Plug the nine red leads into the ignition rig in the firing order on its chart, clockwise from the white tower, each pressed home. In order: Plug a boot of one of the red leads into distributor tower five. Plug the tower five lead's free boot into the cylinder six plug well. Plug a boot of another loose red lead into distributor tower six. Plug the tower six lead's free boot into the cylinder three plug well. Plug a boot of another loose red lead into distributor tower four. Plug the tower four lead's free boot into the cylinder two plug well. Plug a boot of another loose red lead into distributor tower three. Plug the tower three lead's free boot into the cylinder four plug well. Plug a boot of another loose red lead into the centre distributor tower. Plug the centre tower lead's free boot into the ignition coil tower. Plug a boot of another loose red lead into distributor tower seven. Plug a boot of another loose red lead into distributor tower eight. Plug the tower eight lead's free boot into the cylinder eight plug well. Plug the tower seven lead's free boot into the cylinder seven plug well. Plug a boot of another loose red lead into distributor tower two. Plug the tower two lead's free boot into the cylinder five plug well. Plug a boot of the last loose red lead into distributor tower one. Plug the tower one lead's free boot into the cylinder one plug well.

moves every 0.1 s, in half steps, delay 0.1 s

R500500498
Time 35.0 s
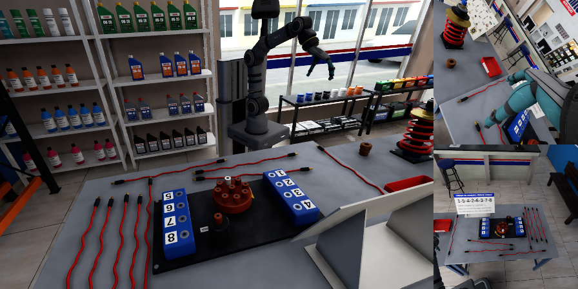C529 R607549472500600500560500420080t513490603i518589604m503590605e551537550

R500496498
R500486498e500488500
R500474498e500472500
R500460498e500458502
R500448498e500452498
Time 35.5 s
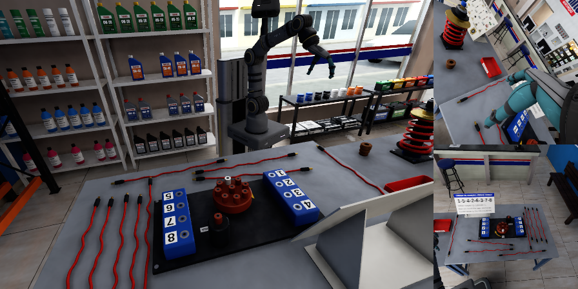C529 R607546472500600500560500420080t513490603i518589604m503590605e551535550

R500440498e502450496
R500440498e502450496
R498446498e502450498
R500450498e500452500
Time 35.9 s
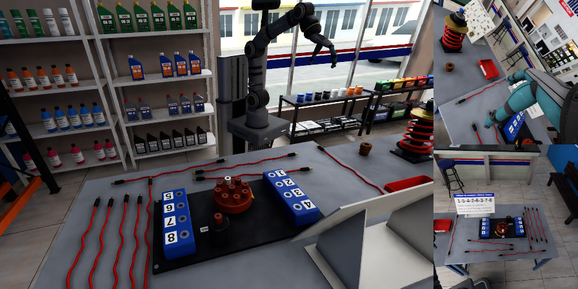C529 R607536472500600500560500420080t513490603i518589604m503590605e551526549

R500456498e500452502
R500456498e500452502
R500454498e500452500
R500452498e500452500
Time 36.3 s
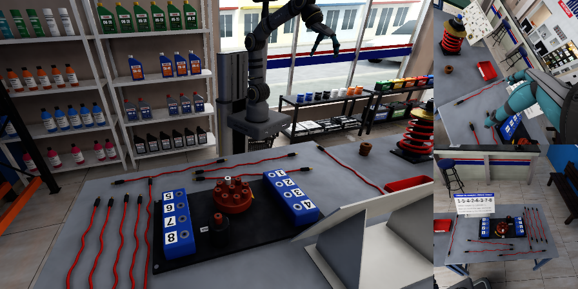C529 R607527472500600500560500420080t513490603i518589604m503590605e551517549

R500450498e500452498
R500452498e500452500
R500454498e500452500
R500454498e500452500
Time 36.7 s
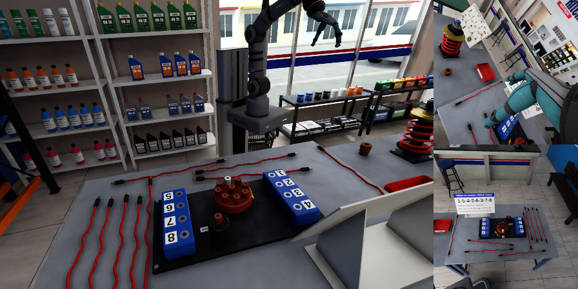C529 R607518472500600500560500420080t513490603i518589604m503590605e551508549

R500456498e498452502
R500464498e496452504
R498476498e496466504
Re498484502
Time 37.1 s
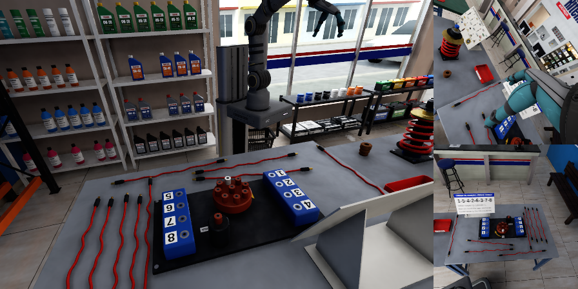C529 R607510472500600500560500420080t513490603i518589604m503590605e551499550

hold
hold
B500499500
B499495498
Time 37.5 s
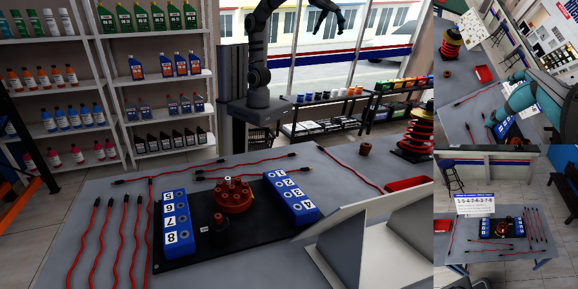C529 R606509472500600500560500420080t513490603i518589604m503590605e551497550

B498487495
B498479492
B497472489
B496466486
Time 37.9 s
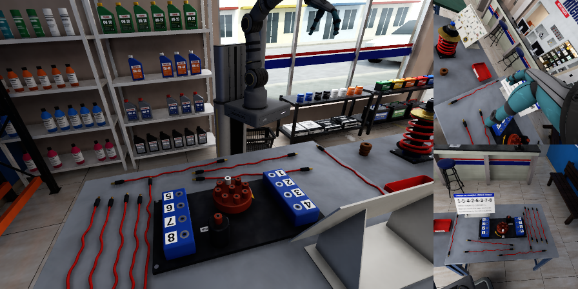C529 R599509467500600500558500419080t513490603i518589604m503590605e546497547

B494459484
B494453481
B493447479
B492442477
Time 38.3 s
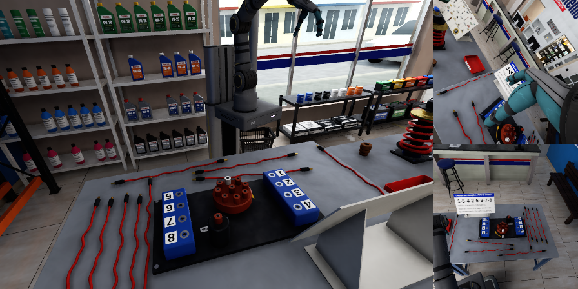C529 R578509456500600500554500416080t513490603i518589604m503590605e531497539

B491438476
B491435474
B491432473
B491429472
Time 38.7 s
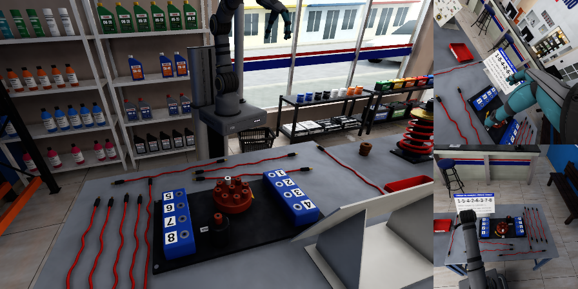C529 R547509441500600500548500412080t513490603i518589604m503590605e506497528

B490428472
B490428472
B490429472
B490430472
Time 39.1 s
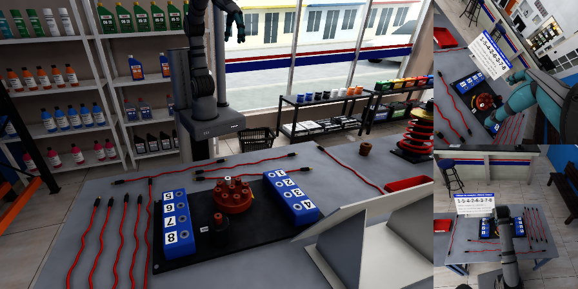C529 R509509427500600500540500408080t513490603i518589604m503590605e477497517

B490432473
B491435474
B492438476
R502500498 B492442478
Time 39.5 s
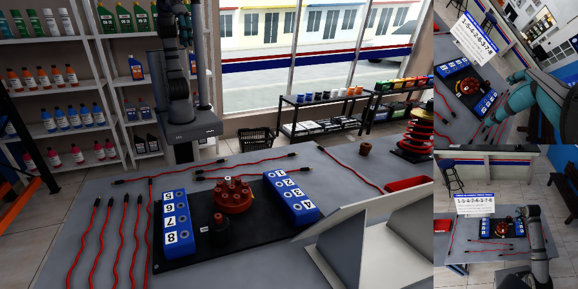C529 R473509417500600500532500405080t513490603i518589604m503590605e448497509

B493448479
B494453481
B495459484
B495466487
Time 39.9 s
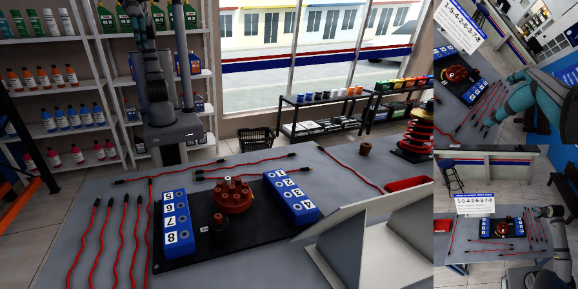C529 R446509411500600500527500404080t513490603i518589604m503590605e424497504

B496473489
B498480492
B499488495
B499495498
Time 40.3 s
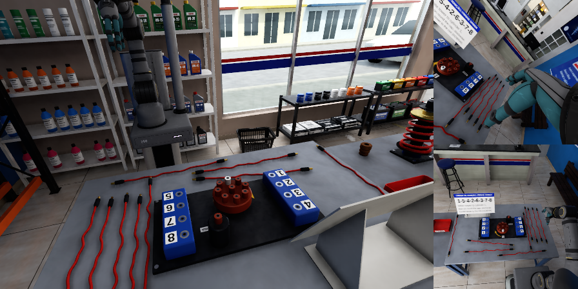C529 R432509409500600500524500403080t513490603i518589604m503590605e412497503

hold
hold
hold
hold
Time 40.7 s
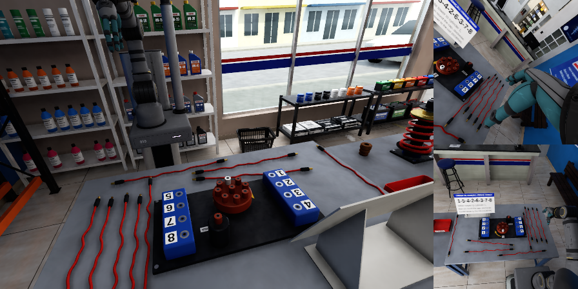C529 R432509409500600500524500403080t513490603i518589604m503590605e411497503

hold
Rt500502501i500498501m500497500
Rt500508501i500492501m500492500
Rt500511501i500489501m500488500
Rt500512500i500488500m500488500
Rt500512500i500489500m500488500
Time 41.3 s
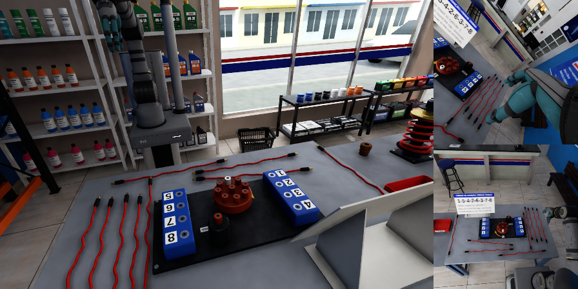C529 R432509409500600500524500403072t513497605i518581606m503582605e411497503

Rt500512500i500489500m500488500
Rt500514500i500488500m500488500
Rt500512500i500489500m500489500
Rt500508499i500496499m500498499
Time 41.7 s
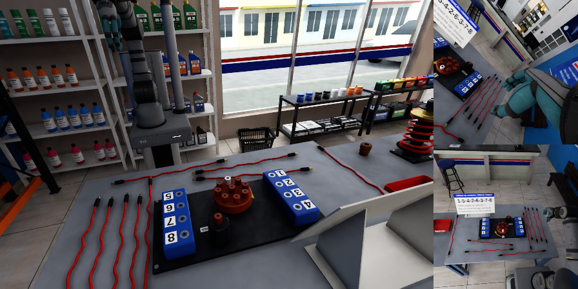C529 R432509409500600500524500403043t513511605i518567606m503567605e411497503

Rt500499500i500498500m500499500
Rt500499500i500499500m500499500
Rt501511497i500490498m500494499
Rt500501500i500498500m500498500
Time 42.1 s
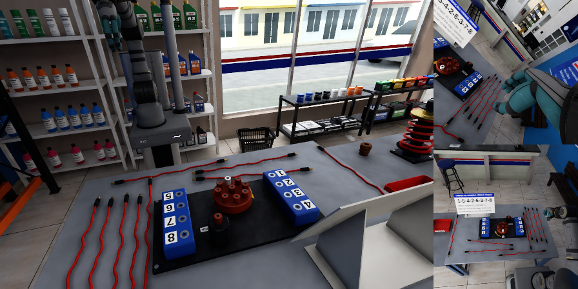C529 R432509409500600500524500403033t513517604i518562605m503563605e411497503

Rt500506499i500496499m500498499
Rt499496501i500504501m500500501
hold
Rt500497501
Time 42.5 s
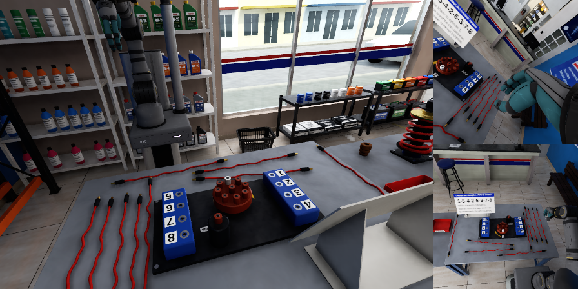C529 R432509409500600500524500403025t513521604i518558605m503560605e411497503

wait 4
R498500496
hold
hold
hold
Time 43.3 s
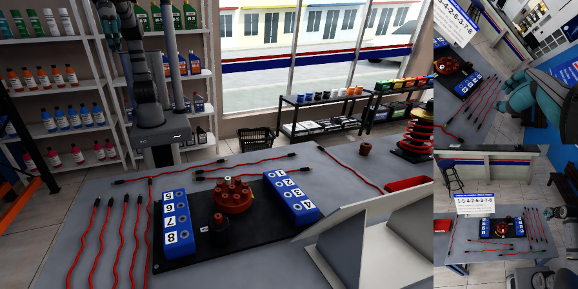C529 R432509409500600500524500403028t513519605i518560605m503560606e411497502

hold
R498502496502498502500
R499510490503496506500
R500520480507492513500
R501532468510486521500
R503546458513478526500
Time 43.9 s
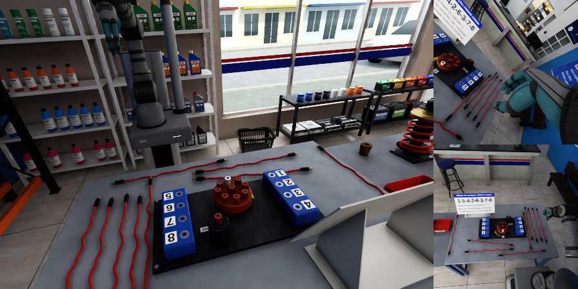C529 R431511407494600502527504404028t513519605i518560605m503560606e411497500

R499560450517472530500
R494574443523466533500
R489586436526460535500
R483600432531454532500e511516399
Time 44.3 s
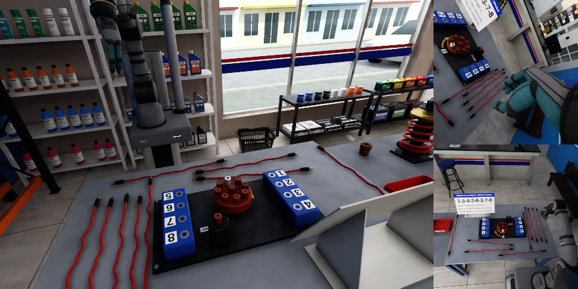C529 R430523398473596511542522412028t513519605i518560605m503560606e414496489

R475612431535448528500e498526389
R463622432538444520500e483538383
R459630435539440512500e474550385
R452638440538440502500e462562389
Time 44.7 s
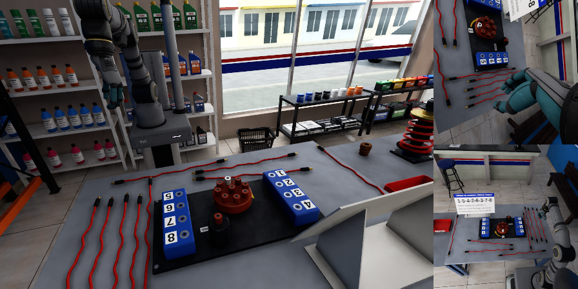C529 R425544385452586520562549438028t513519605i518560605m503560606e415501468

R445642450537440492500e451572396
R438644459534440484500e442582407
R435642469529442475500e434590418
R432640477524448466500e427598434
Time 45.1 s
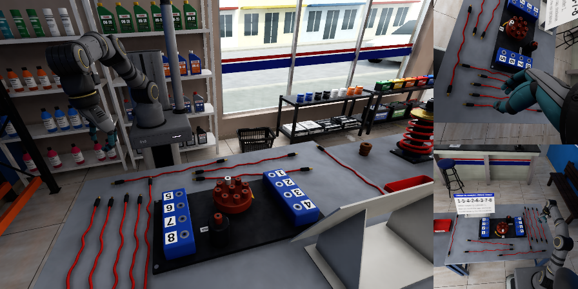C529 R415570376449584520581555480028t513519605i518560605m503560606e407514448

R431634486518454462500e425602448
R434626495513460457500e427602464
R437618503507466456500e432598477
R443606510503472456500e437594489
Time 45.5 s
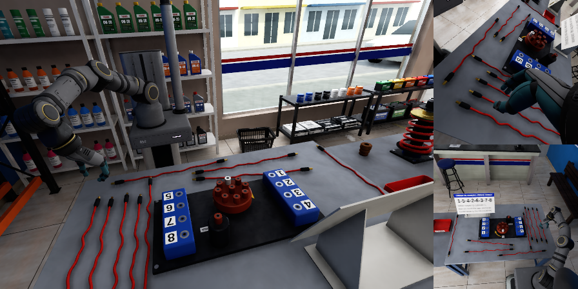C529 R403595374466592518594533511028t513519605i518560605m503560606e393533438

R446596514498478460500e442586498
R454584515496484461500e453578503
R462572516496490467500e463566506
R470558515495492473500e471556509
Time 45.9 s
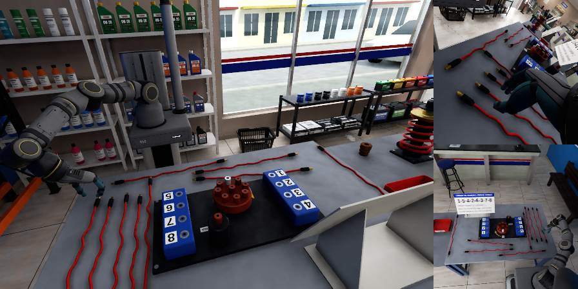C529 R394613376489598514597507524028t513519605i518560605m503560606e382549436

R476542514496494481500
R485528510495496487500
R491514505
R498506502498500498500
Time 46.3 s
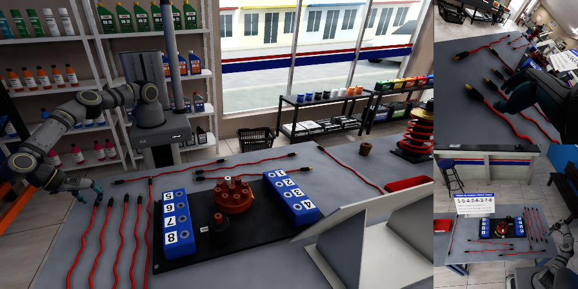C529 R390621378500599511596497527028t513519605i518560605m503560606e378558438

hold
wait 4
R502498502
hold
hold
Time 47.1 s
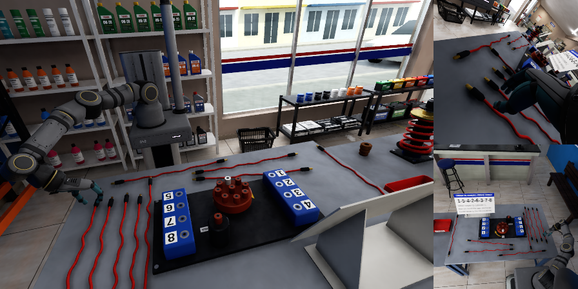C529 R390621378501599511596496527028t513519605i518560605m503560606e377558438

hold
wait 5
R492512515502502498500
R484526532502504498500
R479540542
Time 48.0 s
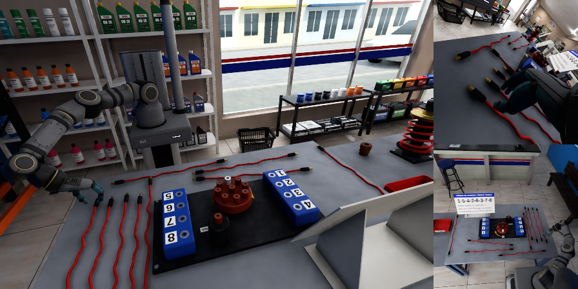C529 R389623380501599511596496526028t513519605i518560605m503560606e376557439

R481546542500504500500
R489544531
R494538521
R497524510
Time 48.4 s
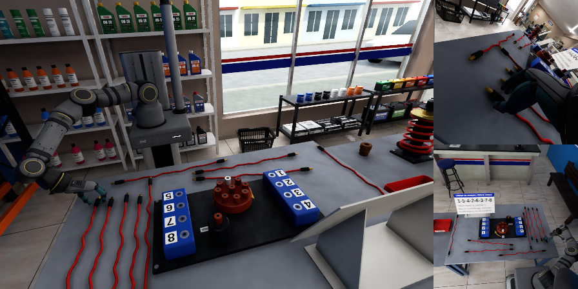C529 R386631387502599512597495524028t513519605i518560605m503560606e370557444

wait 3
R502502500
R502500500t501502500i500497500m500497500
Rt501505500i500495500m500494500
Ri500495500
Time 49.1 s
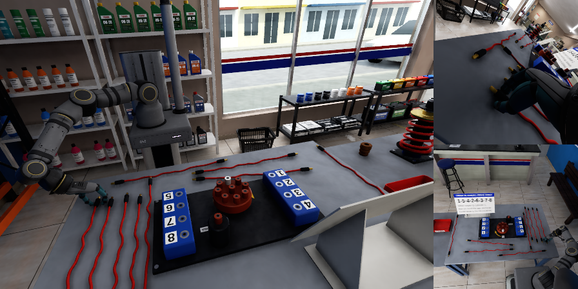C529 R386632388501599511597496524027t512520604i518559605m503559606e369558445

Rt500504500i500495500m500494500
R500500500t500504500i500495500m500494500
Ri500495500m500495500
Rt500502500i500495500m500496500
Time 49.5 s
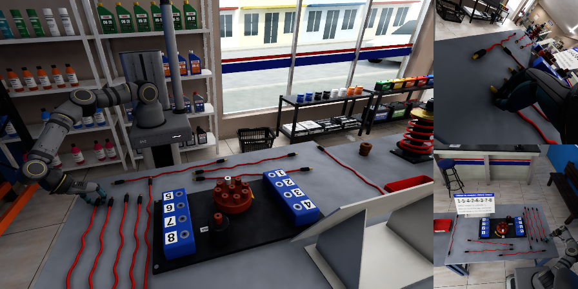C529 R386632388502599511597495524015t513525604i518553605m504552606e369558445

Rt501508497i500495498m500497498
Rt502517494i499491496m500495497
Rt502524490i499487494m500493496
Rt502522491
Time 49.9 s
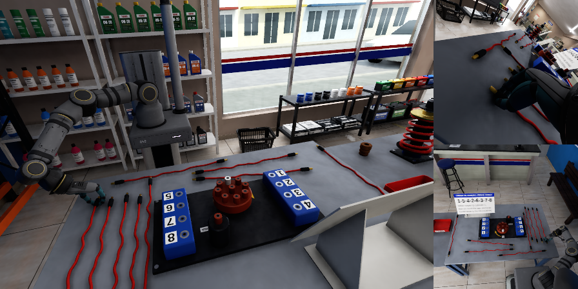C529 R386632388502599511597495524011t513526604i518550605m503550605e369558445

Rt502522491i500486494m501492496
hold
hold
hold
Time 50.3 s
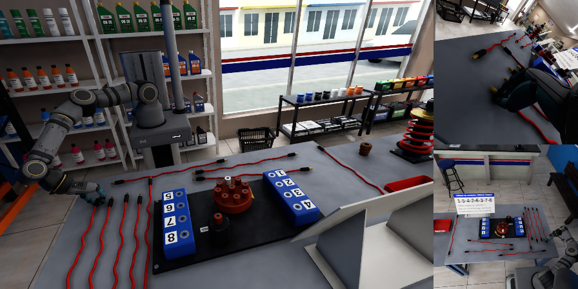C529 R386632388502599512597495524010t513527604i519550605m504550605e369558445

R506474501501502490500
R512448503500504480500
R523426509499508470500e473488529
R537420512496510463500e465484542
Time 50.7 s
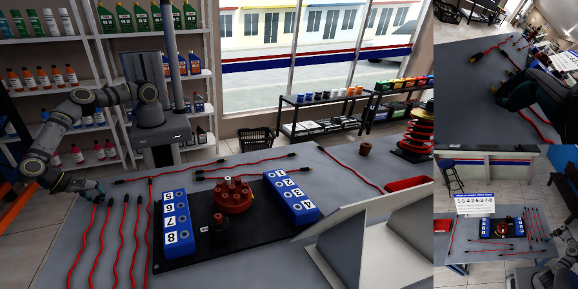C529 R387628388507599512597490523010t513527604i519550605m504550605e368557446

R549422515492512461500
R554426518490514461500
R560432521488514460500
R562434523486514460500
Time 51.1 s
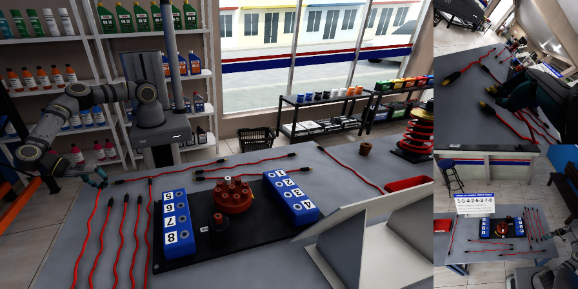C529 R396614391531595506593469517010t513527604i519550605m504550605e361553454

R568436523482514460500
R570438524480514460500
R574436524478514461500
R576434524478512463500
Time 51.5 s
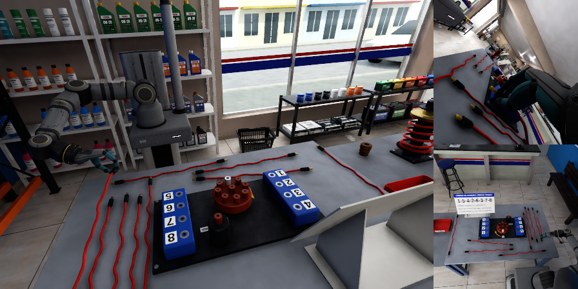C529 R409601395553584493584448514010t513527604i519550605m504550605e355552466

R580428527473512467500
R582426527471512469500
R585422529469514470500
R587420530467514472500
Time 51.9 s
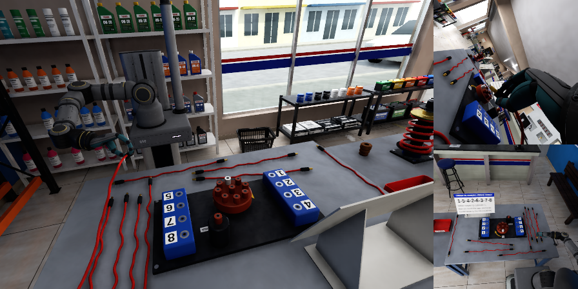C529 R424588399568569475573434517010t513527604i519550605m504550605e351556476

R587416530466514476500t503522491
R588416528466512480500
R588416528466512484500
R588414528465512486500
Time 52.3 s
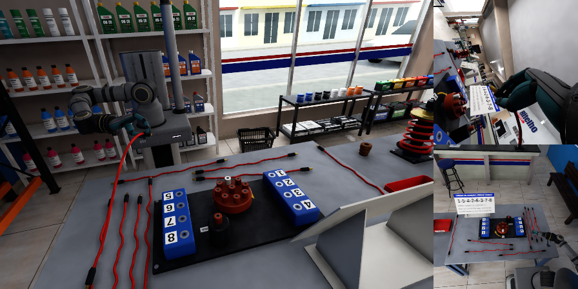C529 R440572404574551457564428526010t514527604i519550605m504550605e349562482

R587414530465504490500
R586412527465496492500
R588414526466492494500
R588414522468492497500
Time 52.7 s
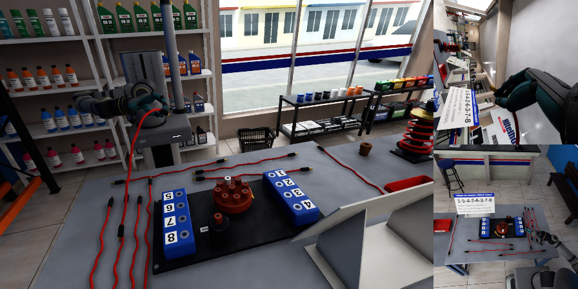C529 R457555409576535445561431540010t515527604i519550605m504549605e350566477

R592418522468498499500
R595422518468506499500
R597430515472516501500
R596440508475526503500m500494498
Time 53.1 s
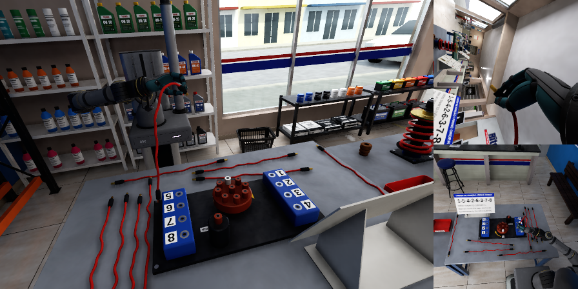C529 R474539413577522440559440554010t515527604i519550605m504549604e356561462

R584458503481536504500
R571476498488542503500
R557492492494544501500e558424464
R549504489496544502500
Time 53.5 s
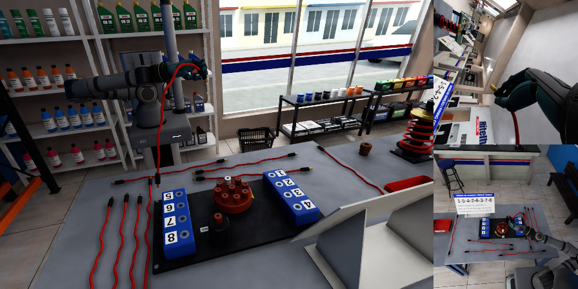C529 R489530413563516424571448548010t515527604i519550605m504549605e365546452

R545518489498546502500
R544532487498546502500
R544552487498546502500e606456453
R544572485498546502500e618472449
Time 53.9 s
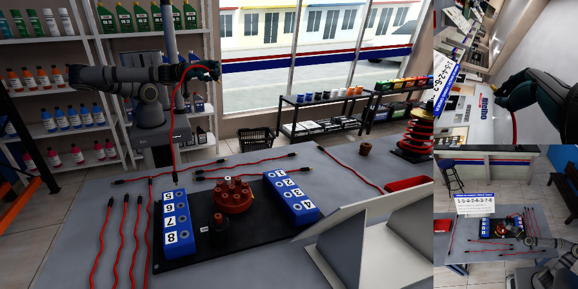C529 R498533411539514409582449527010t516527604i519550605m504549605e379533445

R540594488500542504500t499522491i498485494m500493497e626494449
R536612488500540504500e628510456
R530622487499536508500e621528461
R526624485498532514500e614538470
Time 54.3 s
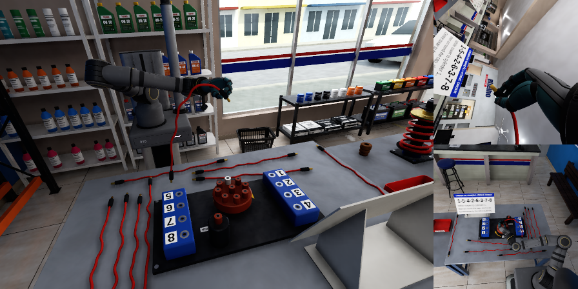C529 R505549409514514402587450505010t515527604i519550605m504549605e401531436

R520624480502526522500e593544478
R517620474503522530500e574544484
R511608469504516537500e555536492
R506596460504514541500e543526497
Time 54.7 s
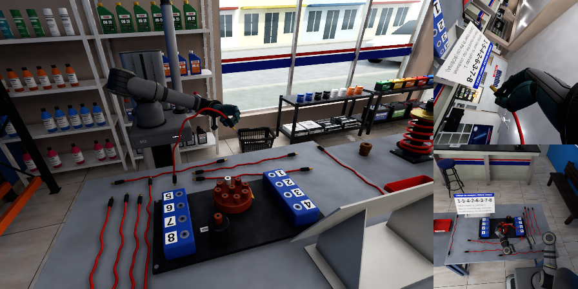C529 R509572405494514401592461489010t515527604i519550605m504549605e419539431

R506584444504514541500e534526498
R506576424506516539500e532530498
R509562402505520531500e530534497
R510550390506520523500e534536500
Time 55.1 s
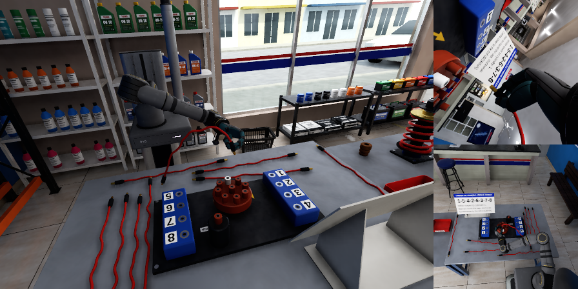C529 R510588396481513403597486479010t514527604i519550605m504549605e427545431

R508538388502518514500e536534502
R505532396503516510500e530532503
R499526413501510506500e520534500
R495522433502506504500
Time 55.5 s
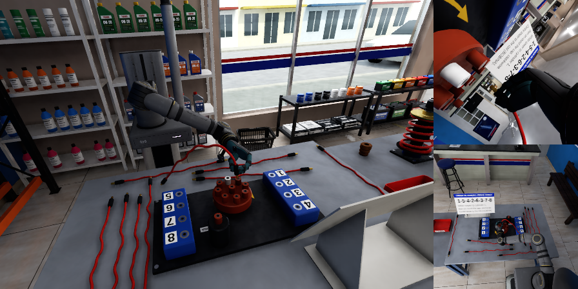C529 R512597376467511406594498467010t514527604i519550605m504549605e434551431

R494512461
R496504481
hold
hold
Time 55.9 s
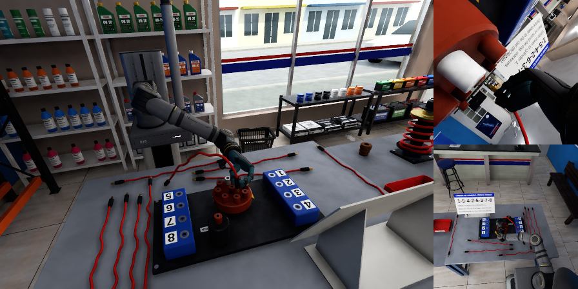C529 R511600367464511407593500464010t514527604i519550605m504549605e435555431

hold
hold
hold
hold
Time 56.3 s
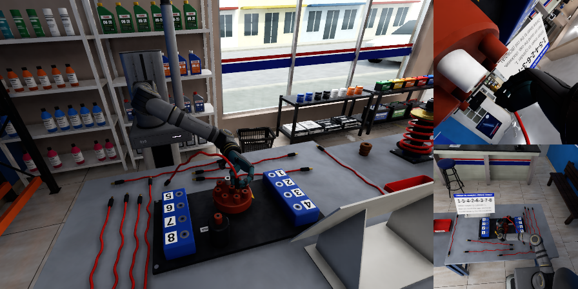C529 R511600367464511407593500464010t514527604i519550605m504549605e435555431

hold
hold
R496498500
hold
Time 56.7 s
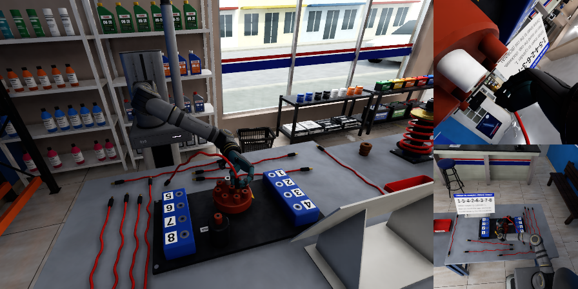C529 R511600367464511407593500464010t514527604i519550605m504549605e435555431

hold
hold
hold
hold
